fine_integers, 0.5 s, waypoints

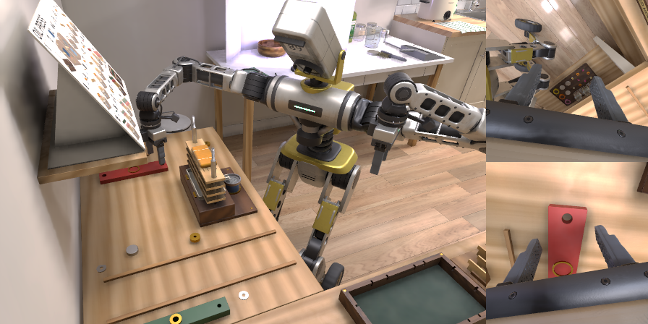R 381 -427 858, -1 0 -100, 29 96 0, 74. L 240 280 1023, 0 0 -100, 100 2 0, 67. Base. Camera 1087 394 1539, -70 -45 -56, -55 84 2
38106,-42695,85784,-4611,-30994,15,7362,24020,27957,102290,-22016,-22387,4,6722,0,0,0

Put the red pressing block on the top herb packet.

45048,-47423,85138,-9268,-30023,47,7362,24005,27981,102280,-22009,-22390,21,6722,-2,-2,-1
